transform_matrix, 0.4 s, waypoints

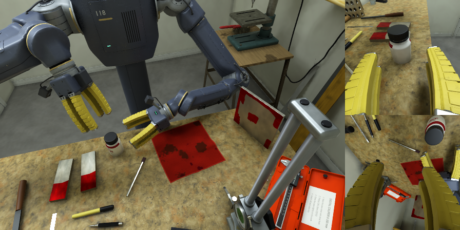R 477 -121 1122, 38 23 -90, -88 38 -27, 67. L 416 -59 959, 17 -95 -26, -99 -17 0, 82. Camera 921 23 1549, -68 12 -72, 25 97 -7
right matrix: -0.278 -0.884 0.377 0.477 -0.895 0.381 0.233 -0.121 -0.350 -0.272 -0.896 1.122; gripper: 0.067
left matrix: 0.043 -0.985 0.166 0.416 -0.254 -0.171 -0.952 -0.059 0.966 -0.002 -0.257 0.959; gripper: 0.082

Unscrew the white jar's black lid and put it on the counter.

right matrix: -0.741 -0.632 0.226 0.455 -0.619 0.774 0.133 -0.120 -0.259 -0.041 -0.965 1.086; gripper: 0.066
left matrix: 0.043 -0.985 0.166 0.416 -0.255 -0.172 -0.952 -0.059 0.966 -0.002 -0.258 0.959
